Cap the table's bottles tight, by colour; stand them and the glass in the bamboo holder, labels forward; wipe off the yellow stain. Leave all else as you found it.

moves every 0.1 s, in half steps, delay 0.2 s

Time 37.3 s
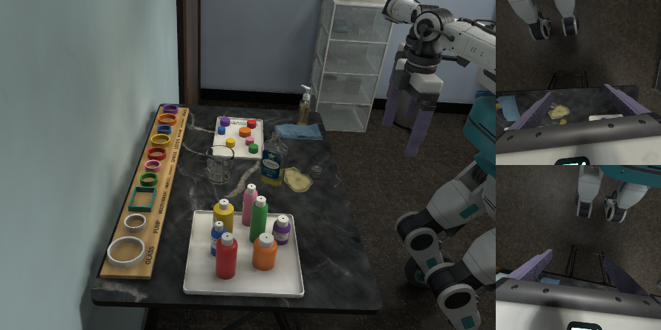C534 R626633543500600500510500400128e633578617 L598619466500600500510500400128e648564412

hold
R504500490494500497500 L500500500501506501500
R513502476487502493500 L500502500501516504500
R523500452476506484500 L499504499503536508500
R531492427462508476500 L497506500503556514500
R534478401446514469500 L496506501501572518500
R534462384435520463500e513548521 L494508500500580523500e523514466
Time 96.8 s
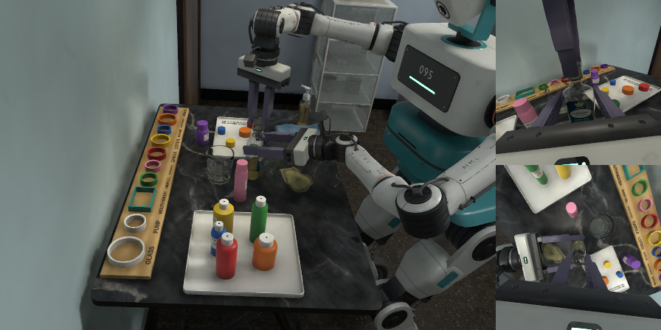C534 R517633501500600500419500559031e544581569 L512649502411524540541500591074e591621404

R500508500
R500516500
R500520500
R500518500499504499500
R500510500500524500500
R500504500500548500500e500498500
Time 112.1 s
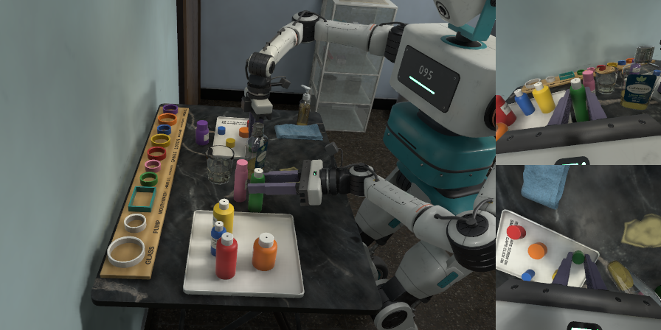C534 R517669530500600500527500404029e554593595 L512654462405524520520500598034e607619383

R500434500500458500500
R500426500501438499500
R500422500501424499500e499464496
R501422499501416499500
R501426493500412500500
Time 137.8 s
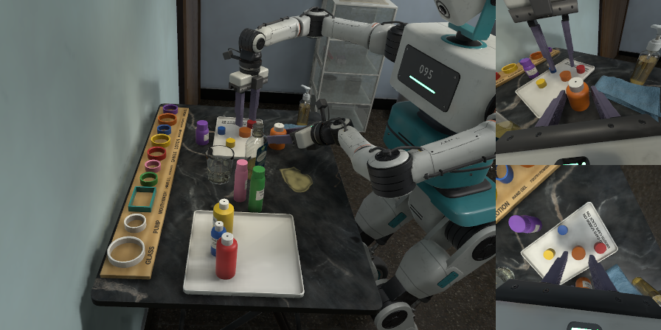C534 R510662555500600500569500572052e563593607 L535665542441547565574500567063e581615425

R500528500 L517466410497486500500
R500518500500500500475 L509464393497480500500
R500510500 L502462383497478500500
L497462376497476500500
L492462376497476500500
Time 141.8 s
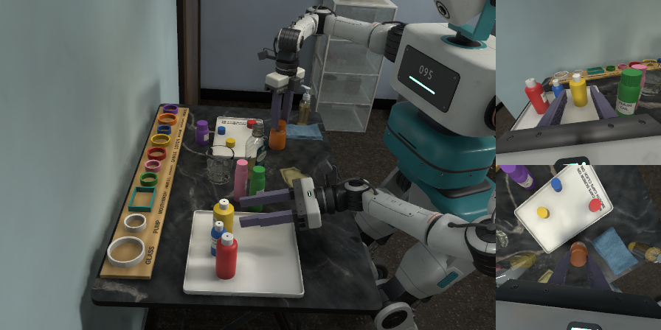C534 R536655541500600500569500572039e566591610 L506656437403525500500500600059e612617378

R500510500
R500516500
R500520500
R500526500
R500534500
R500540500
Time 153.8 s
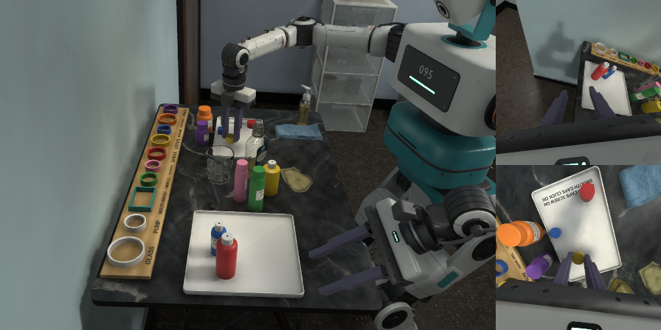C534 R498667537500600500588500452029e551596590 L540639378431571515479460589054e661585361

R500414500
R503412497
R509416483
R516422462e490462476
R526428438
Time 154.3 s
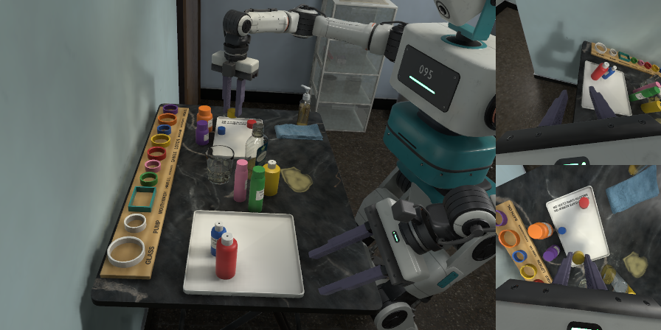C534 R499644536500600500588500452029e551588590 L540639378431571515479460589054e661585361

R534434418
R540442404e483456441
R541448400e487448436
R543468398
R544492394
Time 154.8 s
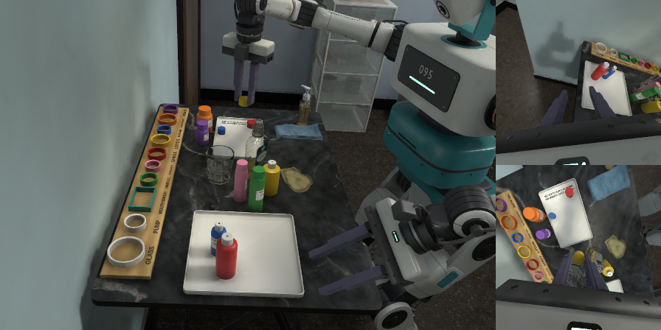C534 R508623515500600501588500452029e547577578 L539639378431571515479460589054e661585361

R544516391
R544536394
R538548408e494514438
R531556427e497516452
R520560452
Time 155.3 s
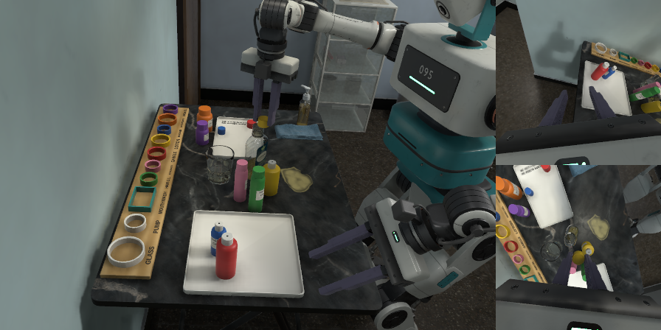C534 R520626486500600501588500452029e543574557 L540639378431571515479460589054e661585361

R510560473
R504546490
R501530499
R499514501
hold
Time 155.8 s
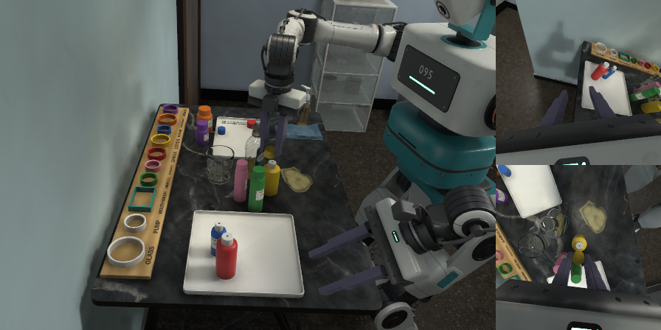C534 R524640477500600500588500452029e543580549 L539639378431571515479460589054e661585361

hold
R506506508
R510514518
R511518520
R510518518500500500500
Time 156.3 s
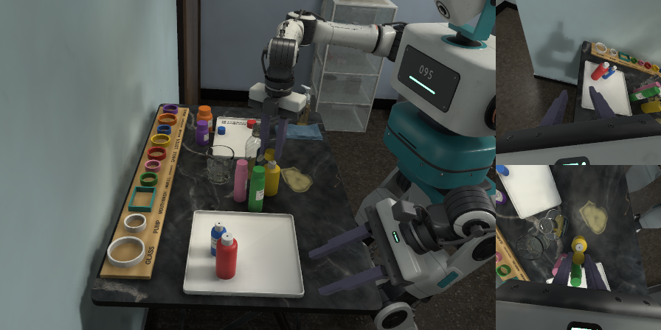C534 R525643478500600500588500452029e542582550 L540639378431571515479460589054e661585361

R506518511
R501518504
R500520500
R500518500
R500510500
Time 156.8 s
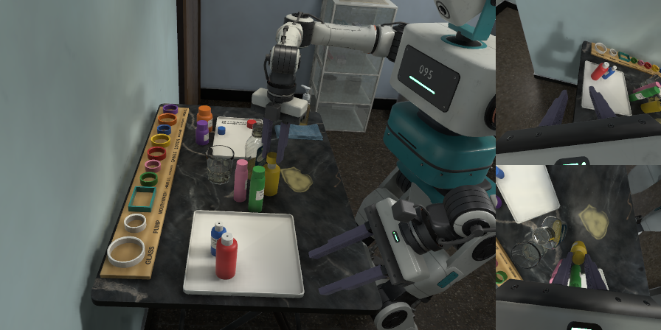C534 R526648481500600500588500452029e542584555 L540639378431571515479460589054e661585361

hold
hold
R500504500
R500510500
R500516500
R500520500
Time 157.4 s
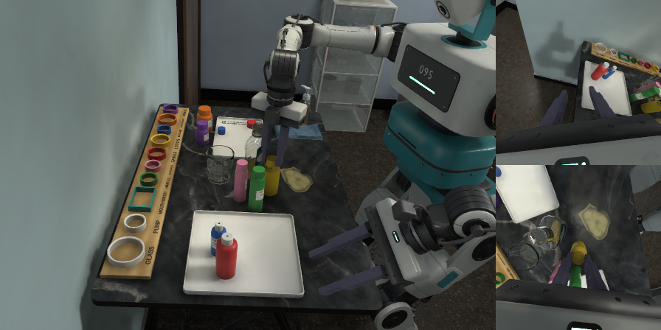C534 R526650481500600500588500452029e542586555 L540639378431571515479460589054e661585361

R500526500
R500534500
R500538500
R500542500
hold
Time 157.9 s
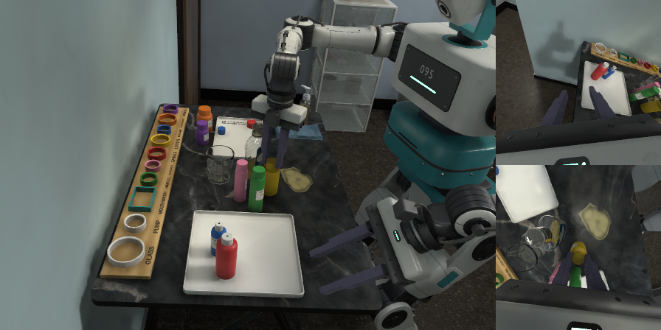C534 R526651481499600500588500452029e542587555 L540638378431571515479460589054e661585361

hold
hold
hold
R501520501
R501514501e499498499
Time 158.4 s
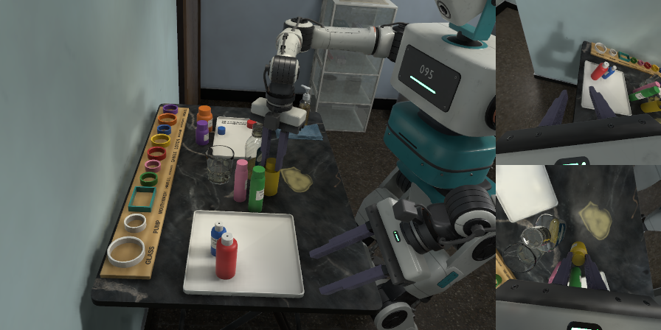C534 R526653481499600499588500452029e542588555 L540638378431571515479460589054e661585361

R501506501
R501500501
R501498501
hold
hold
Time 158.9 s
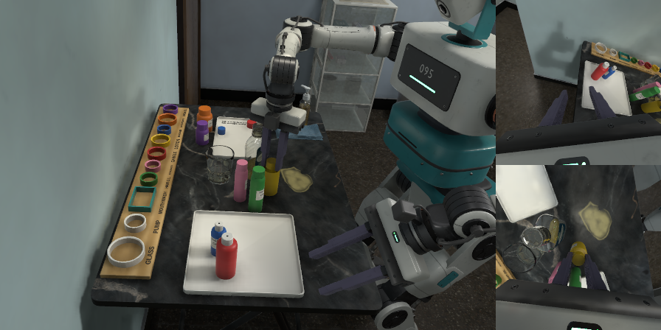C534 R526653481500600500588500452029e542587555 L540639378431571515479460589054e661585361

hold
R500496500500524500500
R500492500500550500500
R500494500499576501500 L500500500
R500498500499598501500e500494500
R500500500499606499500
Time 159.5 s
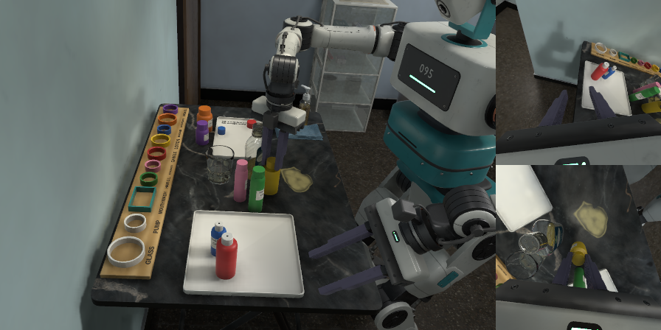C534 R526653481500600500577500436029e542587555 L540638378431571515479460589054e661584361

R500498500499606499500
R500498500500600500500e500496497
R500498500500590500500
R500498500500570500500
R500500500500548500500
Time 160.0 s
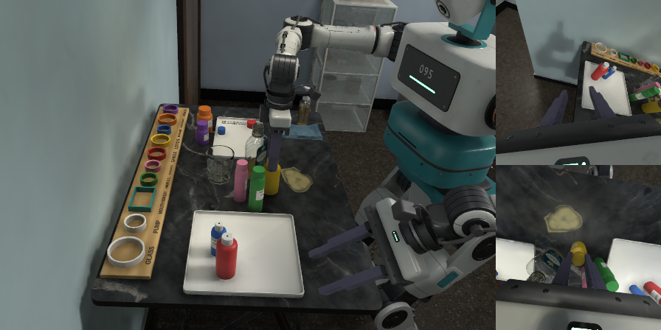C534 R526652481500600500492500400029e542586555 L539638378431571515479460589054e661585361

R500504500500530500500
R500506500500518500500
hold
hold
hold
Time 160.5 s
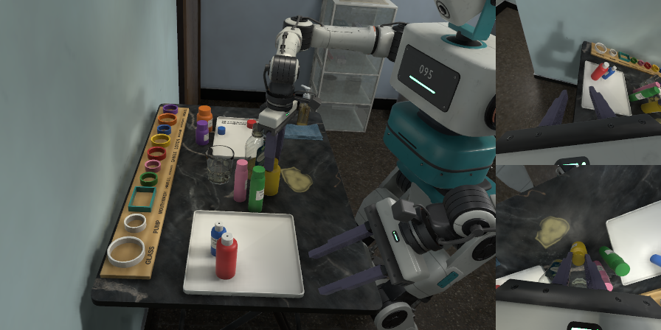C534 R526653481500600500451500413029e542587555 L539638378431571515479460589054e661585361

R500500500500500500511
hold
hold
hold
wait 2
R500496500
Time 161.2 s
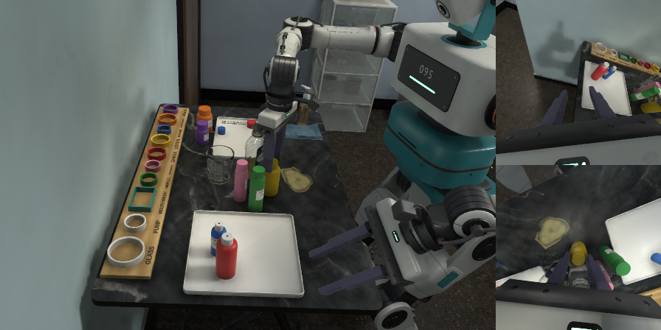C534 R526653481500600500450500413040e542587555 L539638378431571515479460589054e661585361

R500490500
R500476500500496500500
R500458500500492500500e501476501
R499442504500484500504e503466506
R496430513500472500500e504464513
R487424530500462500500
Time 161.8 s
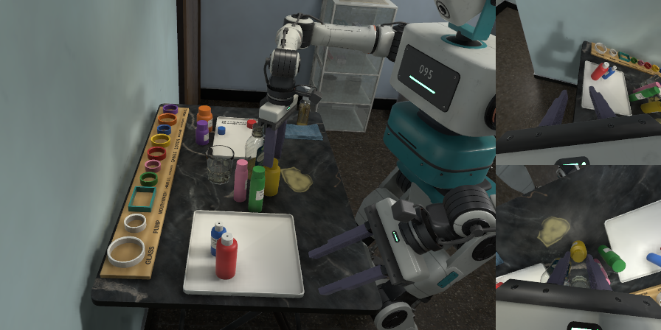C534 R526648481500600500453500412040e542584555 L539639378431571515479460589054e661585361

R479424549500454500500
R470432569501448499500
R462442586501444499500
R457460596500442500500
R456482600501442501500e517498571
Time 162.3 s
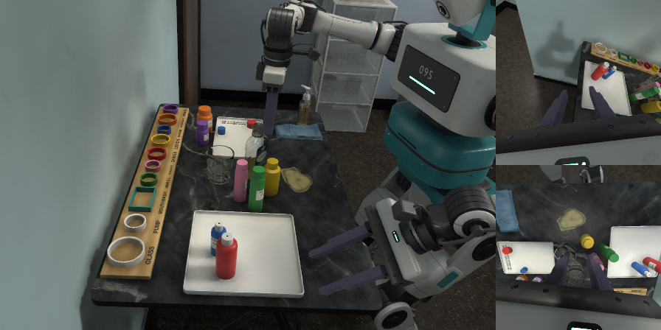C534 R522628492500600500489500401044e544576563 L540638378431571515479460589054e661585361

R456508600503442500500e517510565
R457532599503442500500e518522564
R462552589501444501500e517528557
R467562572501446501500e518530550
R477566551500452500500
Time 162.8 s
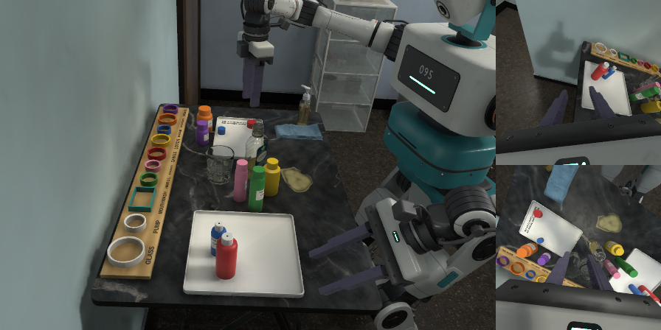C534 R510626519500600500543500410044e548577581 L540639378431571515479460589054e661585361

R487562530500462500500
R494550511501472501500
R497532503501482501500
R500516500500492500500
R500506500500498500500
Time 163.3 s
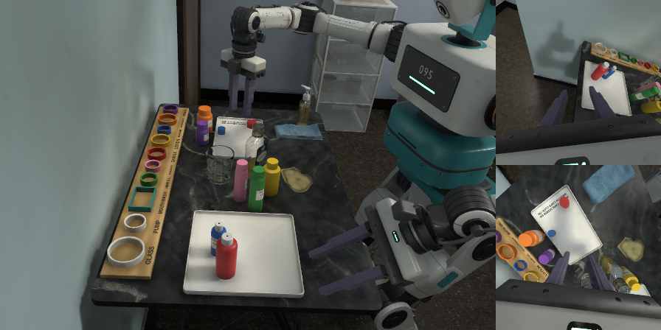C534 R504641532500600499574499433044e551585590 L539639378431571515479460589054e661585361

hold
hold
B500500499
B500500490
B500500473
R500500503 L497500503 B500500456
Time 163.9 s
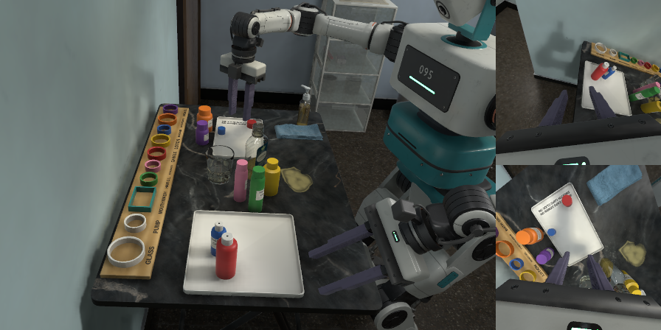C534 R504644532500600500578500437044e551586590 L539638378431571515479460589054e660585361

B500500445
R500500503 B500500441
L500500500 B500500444
B500500453
B500500469
